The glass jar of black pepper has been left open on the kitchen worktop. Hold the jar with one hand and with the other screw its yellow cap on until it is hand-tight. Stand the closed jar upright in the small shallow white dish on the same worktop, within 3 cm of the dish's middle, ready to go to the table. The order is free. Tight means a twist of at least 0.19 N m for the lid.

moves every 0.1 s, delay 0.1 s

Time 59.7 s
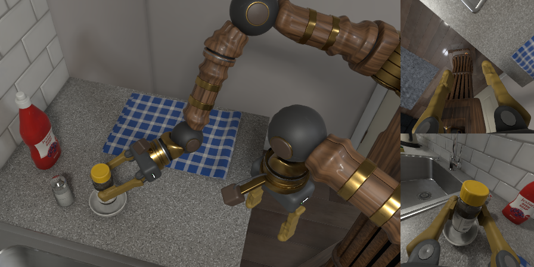C549 R453676363414524455454500589038e537600418 L536646329500600501438499578060e599600285

R501506501
R502506501
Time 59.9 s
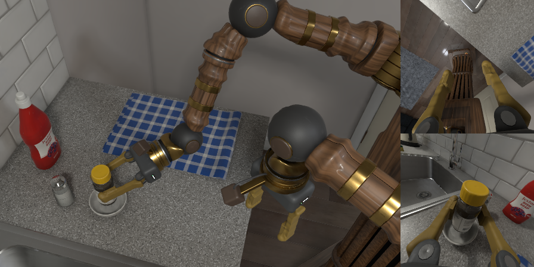C549 R452677363414523455454500589038e537601418 L536646329500600500438499578060e599600285

R502506501
R502505501
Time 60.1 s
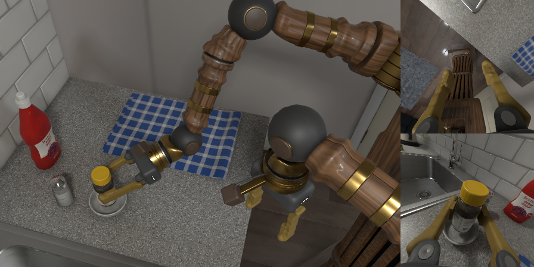C549 R452678363414523455454500589038e536602418 L536646329500600501438499578060e599600285

R502505501
R502506501
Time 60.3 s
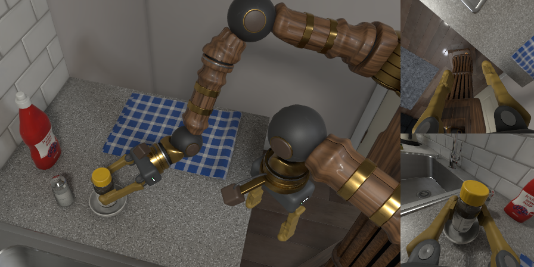C549 R452679363414523455454500589038e536603417 L536646329500600500438499578060e599600285

R502506501
R502506501
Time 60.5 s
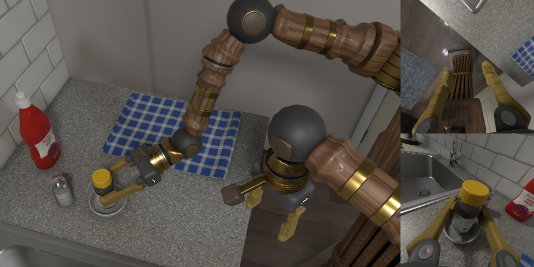C549 R452680363414524455454500589038e536604417 L536646329500600501438499578060e599600285

R502505501
R502504502
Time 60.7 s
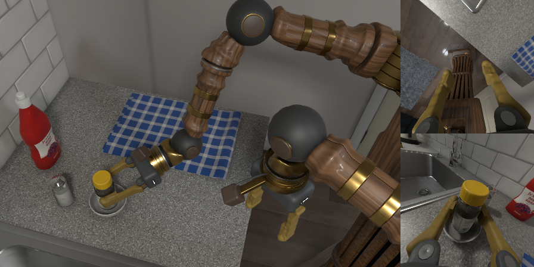C549 R452682363414524455454500589038e536605417 L536646329500600500438499578060e599600285

hold
R502498501
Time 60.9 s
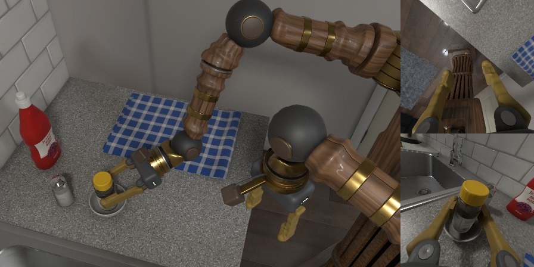C549 R452683362414523455454500589038e535605417 L536646329500600501438499578060e599600285

hold
hold
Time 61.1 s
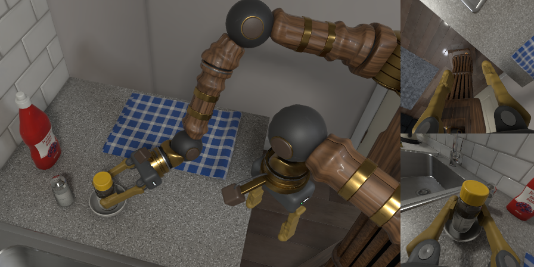C549 R452683362414523455454500589038e535606417 L536646329500600501438499578060e599600285

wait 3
R502498501500500500532
R502498502
hold
hold
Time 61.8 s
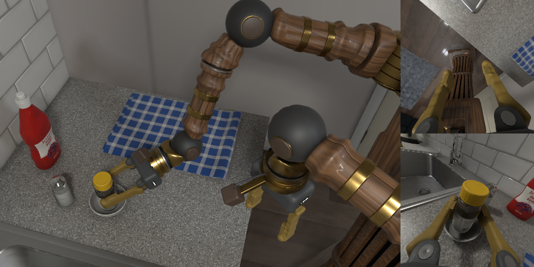C549 R453683362414524455454500589038e535605417 L536646329500600501438499578060e599600285

hold
hold
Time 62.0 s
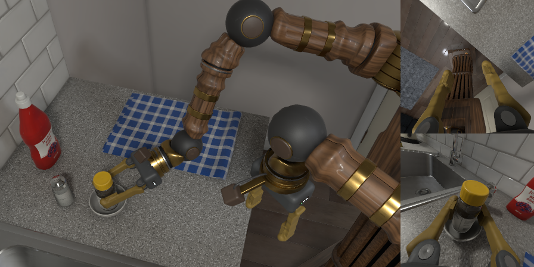C549 R453683363414524455454500589038e535605417 L536646329500600500438499578060e599600285

hold
R501499501
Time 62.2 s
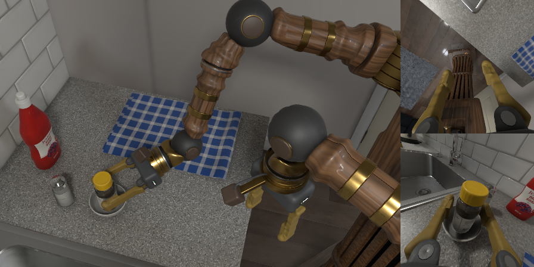C549 R453682363414524455454500589064e535605417 L536646329500600500438499578060e599600285

hold
hold
hold
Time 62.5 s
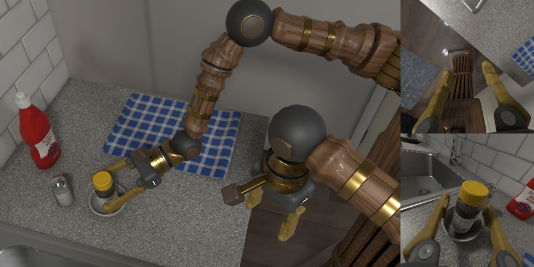C549 R452682363414524455454500589070e535605417 L536646329500600500438499578060e599600285

R508497504
R515495508
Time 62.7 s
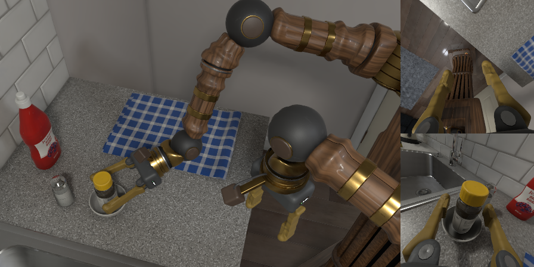C549 R452682363414524455454500589070e535605417 L536646329500600501438499578060e599600285

R524491513
R532487517
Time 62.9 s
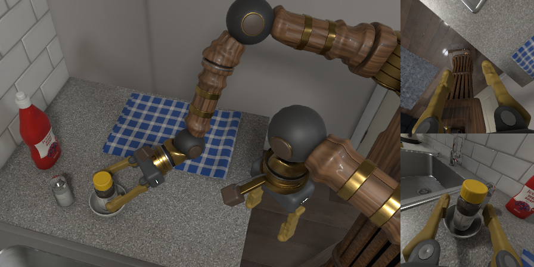C549 R455682364414524455454500589070e536604418 L536646329500600501438499578060e599600285

R540483521
R544479523
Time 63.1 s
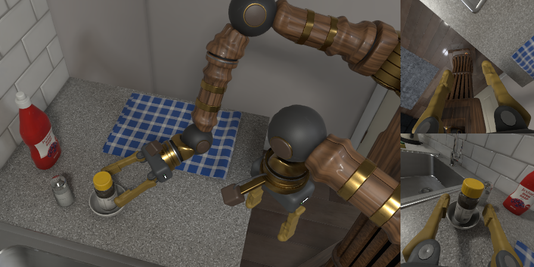C549 R460680366414524455454500589070e537602421 L536646329500600501438499578060e599600285

R543477523
R538476521
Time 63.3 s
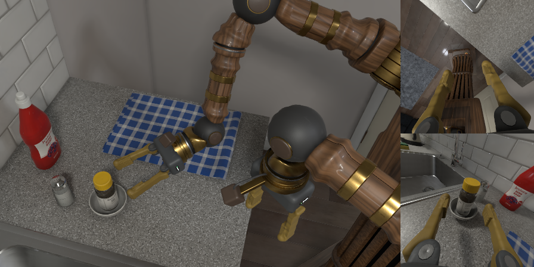C549 R467677370414524455454500589070e539598425 L536646329500600501438499578060e599600285

R530480516
R522485512
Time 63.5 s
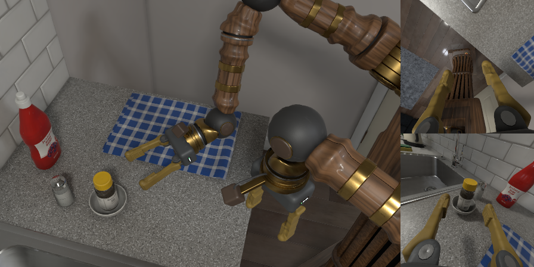C549 R473673373414524455454500589070e542593430 L536646329500600501438499578060e599600285

R513491508
hold
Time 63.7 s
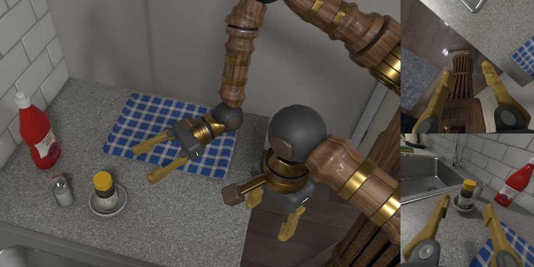C549 R476671375414524455454500589070e544591433 L536646329500600501438499578060e599600285

hold
R502498501
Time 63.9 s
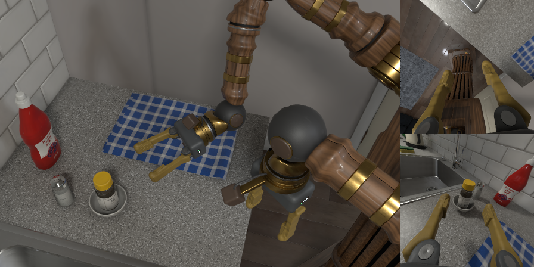C549 R477670375414524455454500589070e544590434 L536646329500600501438499578060e599600285

hold
hold
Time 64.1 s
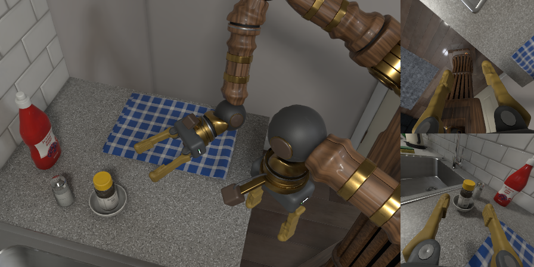C549 R477670375414524455454500589070e544590434 L536646329500600501438499578060e599600285

hold
hold
